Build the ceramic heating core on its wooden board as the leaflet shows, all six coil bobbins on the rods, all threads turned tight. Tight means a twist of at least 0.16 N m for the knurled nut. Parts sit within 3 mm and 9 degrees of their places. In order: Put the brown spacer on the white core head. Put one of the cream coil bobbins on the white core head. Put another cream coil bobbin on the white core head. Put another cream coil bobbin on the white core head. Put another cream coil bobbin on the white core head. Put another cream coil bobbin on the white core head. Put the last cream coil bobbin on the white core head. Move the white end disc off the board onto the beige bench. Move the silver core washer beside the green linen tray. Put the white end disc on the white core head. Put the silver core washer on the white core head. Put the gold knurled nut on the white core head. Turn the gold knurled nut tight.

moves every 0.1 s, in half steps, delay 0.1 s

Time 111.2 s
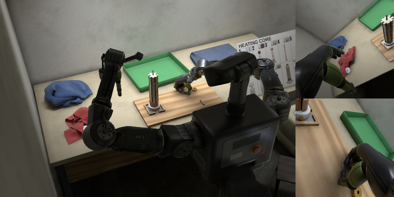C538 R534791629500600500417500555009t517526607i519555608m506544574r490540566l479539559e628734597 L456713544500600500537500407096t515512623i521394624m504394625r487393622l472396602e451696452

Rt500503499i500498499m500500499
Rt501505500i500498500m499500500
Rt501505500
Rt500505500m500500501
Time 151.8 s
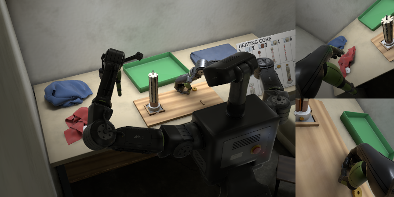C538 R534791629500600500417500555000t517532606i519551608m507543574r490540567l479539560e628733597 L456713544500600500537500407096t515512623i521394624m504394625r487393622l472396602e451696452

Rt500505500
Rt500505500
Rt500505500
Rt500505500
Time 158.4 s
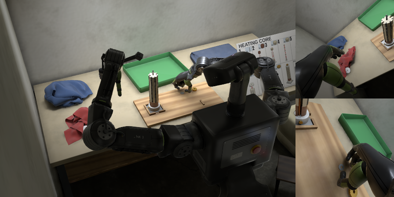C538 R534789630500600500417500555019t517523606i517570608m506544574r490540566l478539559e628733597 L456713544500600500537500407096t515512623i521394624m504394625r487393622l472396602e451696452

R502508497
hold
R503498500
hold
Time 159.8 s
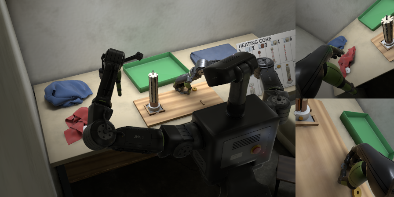C538 R534791630500600500417500555009t518528606i518562608m506544574r490540566l478539559e628733597 L456713544500600500537500407096t515512623i521394624m504394625r487393622l472396602e451696452

Rt500498500i501495500
Ri501494500
Ri501495499
Rt500501500i500499499
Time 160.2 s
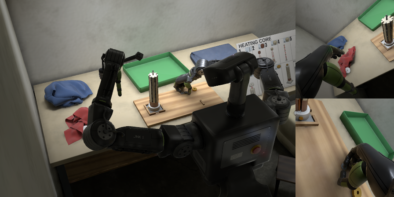C538 R534791630500600500417500555010t517525606i519555608m506544574r490540566l478539559e628733597 L456713544500600500537500407096t515512623i521394624m504394625r487393622l472396602e451696452

Rt500504499i500498498m500500499r500500499l501500499
Rt500504500i500497500m500500501r500499500l501500500
Rt500505500m500500501r500499500
Rt500504501m500500501r500500501l500500501
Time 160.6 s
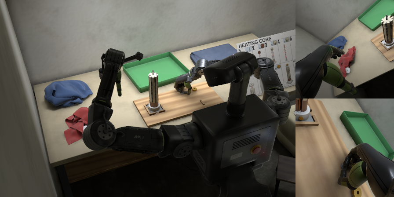C538 R534791630500600500417500555004t517529606i519552607m506543574r490540566l479539559e628733597 L456713544500600500537500407096t515512623i521394624m504394625r487393622l472396602e451696452

Rt500505500i500499500
Rt500505500
Rt500505500
Rt500505500
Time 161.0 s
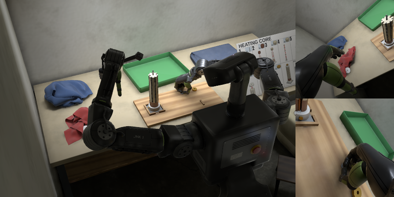C538 R534791630500600500417500555000t517534606i519551608m506543575r490540566l479539560e628733597 L456713544500600500537500407096t515512623i521394624m504394625r487393622l472396602e451696452

Rt500505500
Rt500505500
Rt500505500
Rt500501499i500498499
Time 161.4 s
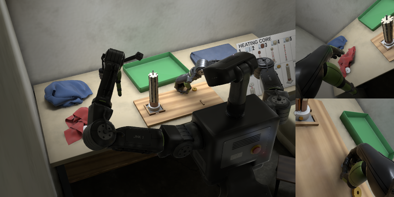C538 R534791630500600500417500555000t517539607i519552608m506543575r490540567l479539560e628733597 L456713544500600500537500407096t515512623i521394624m504394625r487393622l472396602e451696452

Rt501502498i501497498m500500497r500500498l500500498
R503492500t501500498i501499498m500500498
R503478500t500494500i499507500m500500499r500500499l500500499
R503466500t500488500i498516500m500500501r500500501l500500501
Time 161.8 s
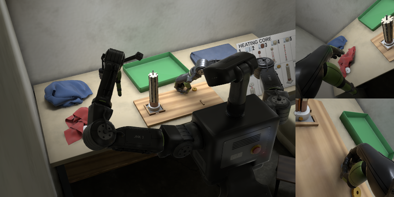C538 R534790630500600500417500555000t517539606i520551607m506543573r490540565l479539558e628733597 L456713544500600500537500407096t515512623i521394624m504394625r487393622l472396602e451696452

R502462497t500486501i498517500m500500502
R501462498t500489501i498513500
R503466500i499506500
R503474500t499498499
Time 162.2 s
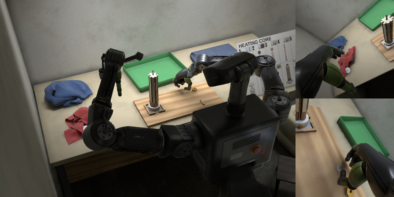C538 R534782630500600500417500555017t517525607i517570607m506543574r490540566l478539559e628729597 L456713544500600500537500407096t515512623i521394624m504394625r487393622l472396602e451696452

Rt500499499
hold
R503498500
hold
R501506498
R502522497
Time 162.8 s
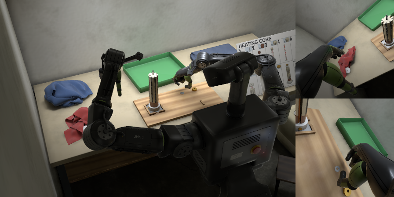C538 R534780630500600500417500555018t517524606i517570607m506543575r490540566l478539559e628728597 L456713544500600500537500407096t515512623i521394624m504394625r487393622l472396602e451696452

R504536498
R504540498
R503534500
R501524498
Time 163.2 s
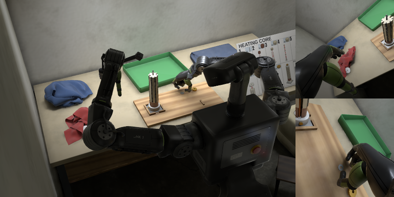C538 R534788629500600500417500555018t517524606i517570607m506543575r490540566l478539559e628733597 L456713544500600500537500407096t515512623i521394624m504394625r487393622l472396602e451696452

R501514498
Re500496500
hold
hold
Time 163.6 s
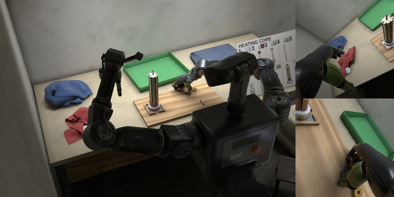C538 R534791630500600500417500555018t517524606i517570607m506543575r490540566l478539559e628733597 L456713544500600500537500407096t515512623i521394624m504394625r487393622l472396602e451696452

hold
Rt500505500i500495500
hold
hold
Ri500495500
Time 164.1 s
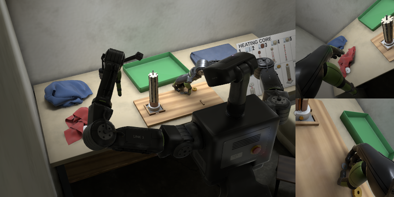C538 R534791630500600500417500555012t517528606i517566608m506543575r490540566l478539559e628733597 L456713544500600500537500407096t515512623i521394624m504394625r487393622l472396602e451696452

Rt500501500i500495500
Rt500497500i501495500
Rt500496500i501495500
Ri501495500
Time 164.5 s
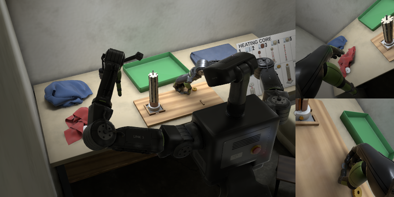C538 R534791630500600500417500555010t517528606i518561608m506543574r490540566l478539559e628733597 L456713544500600500537500407096t515512623i521394624m504394625r487393622l472396602e451696452

Ri500495500
Ri500495500
Ri500495500
Ri501495500
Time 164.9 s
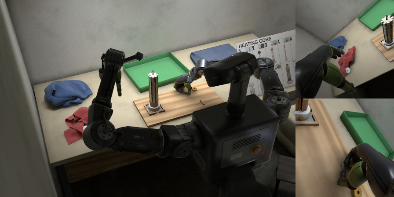C538 R534791630500600500417500555009t517525606i519555608m506543574r490540566l478539559e628733597 L456713544500600500537500407096t515512623i521394624m504394625r487393622l472396602e451696452

Rt500502500i500499499m500500499
Rt500505499i500497498m500500497r500500497l501500498
Rt500505500i500498500m500501500r499500500l501500500
Rt500505500m500500501r500500501
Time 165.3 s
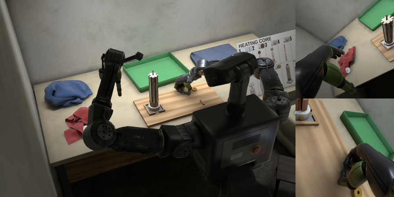C538 R534791630500600500417500555006t517527606i519553607m506543573r490540566l478539559e628733597 L456713544500600500537500407096t515512623i521394624m504394625r487393622l472396602e451696452

Rt500504501
Rt500505500l500500501
Rt500505500
Rt500505500
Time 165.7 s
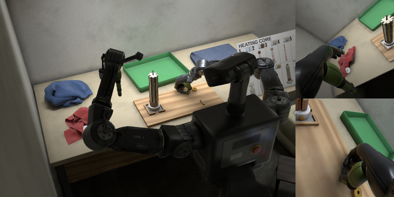C538 R534791630500600500417500555000t517534607i519551608m506543574r490540566l479539560e628733597 L456713544500600500537500407096t515512623i521394624m504394625r487393622l472396602e451696452

Rt500505500
Rt500505500
Rt500505500
Rt500500499i500499499
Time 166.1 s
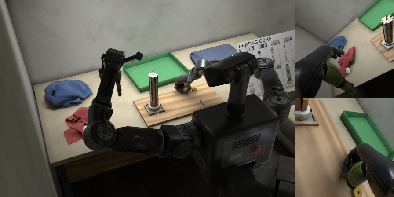C538 R534791630500600500417500555000t517539607i519551608m506543574r490540566l479539560e628733597 L456713544500600500537500407096t515512623i521394624m504394625r487393622l472396602e451696452

Rt501502498i501497498m500500498r500500498l500500499
R503490500t501500498i501499498m500500499
R503478500t500495501i499507500r500500499
R504468498t500488501i498516500m500500501r500500501
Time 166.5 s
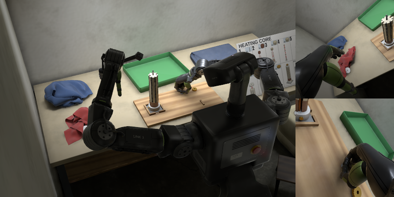C538 R534789630500600500417500555000t518538606i520552607m507543573r490540565l479539559e628732597 L456713544500600500537500407096t515512623i521394624m504394625r487393622l472396602e451696452

R502462497t499487501i498517500l500500501
R501462498t500490500i498513500
R503464500t500494501i499506500
R503474500t500497499
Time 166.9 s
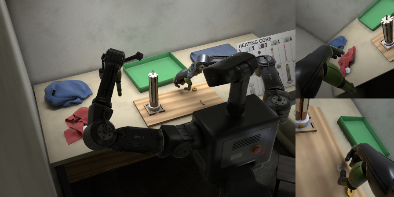C538 R534782629500600500417500555016t517525607i517570608m507543574r490540566l478539560e628729597 L456713544500600500537500407096t515512623i521394624m504394625r487393622l472396602e451696452

R503486500
hold
hold
hold
R501516498
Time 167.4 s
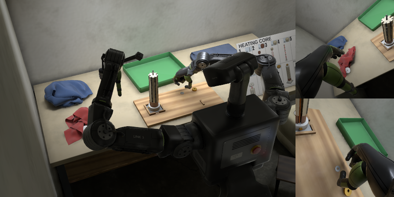C538 R534780629500600500417500555018t517524606i517570608m507543574r490540566l478539560e628728597 L456713544500600500537500407096t515512623i521394624m504394625r487393622l472396602e451696452

R501532498
R503540500
R503538500
R501530498e494508501
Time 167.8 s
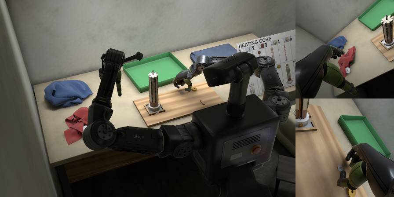C538 R534787630500600500417500555018t517524606i517570608m507543574r490540566l478539560e628733597 L456713544500600500537500407096t515512623i521394624m504394625r487393622l472396602e451696452

R501518498
R501506498
hold
R503498500
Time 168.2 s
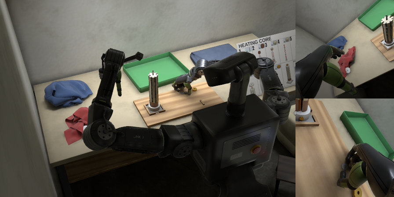C538 R534791629500600500417500555018t517524606i517570608m507543574r490540566l478539560e628733597 L456713543500600500537500407096t515512623i521394624m504394625r487393622l472396602e451696452

hold
Rt500504500i500495500
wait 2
Rt500503500i500495500
Ri500495500
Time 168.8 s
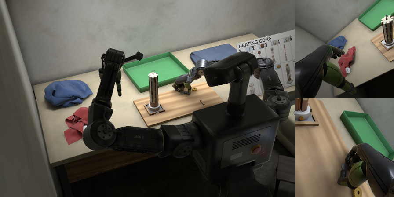C538 R534791629500600500417500555012t517527606i517566608m507543574r490540566l478539560e628733597 L456713544500600500537500407096t515512623i521394624m504394625r487393622l472396602e451696452

Ri500495500
Rt501502500i501495500
Rt501503500i501495500
Rt500504500i500495500
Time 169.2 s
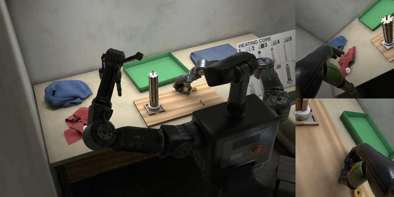C538 R534791630500600500417500555006t518530606i518559608m507543574r490540566l478539560e628733597 L456713544500600500537500407096t515512623i521394624m504394625r487393622l472396602e451696452

Rt500504500i501495500
Rt500504500i501495500
Rt500503500i501495499
Rt500503500
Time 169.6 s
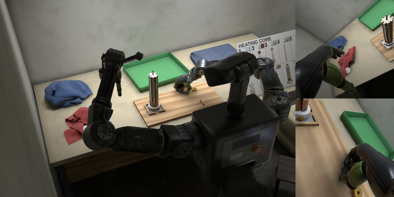C538 R534791629500600500417500555000t518535606i519553608m507543574r490540566l478539560e628733597 L456713544500600500537500407096t515512623i521394624m504394625r487393622l472396602e451696452

Rt500503500i500498500
Rt500504500
Rt500504500
Rt500505500
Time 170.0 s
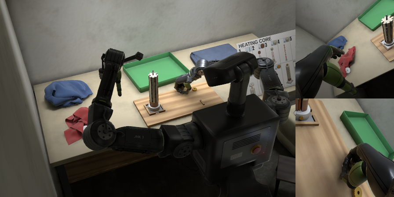C538 R534791630500600500417500555000t518538607i519551608m507543574r490540566l478539560e628733597 L456713544500600500537500407096t515512623i521394624m504394625r487393622l472396602e451696452

Rt500502500
Rt500502498i500497498m500500499r500500499l501500499
R503496500m500500498r500500498l501500498
R503486500t500498499i500502499
R501472498t500491500i499512500m500500501r499500500l500499500
R502464497t500486501i498518500r500500501l500500501
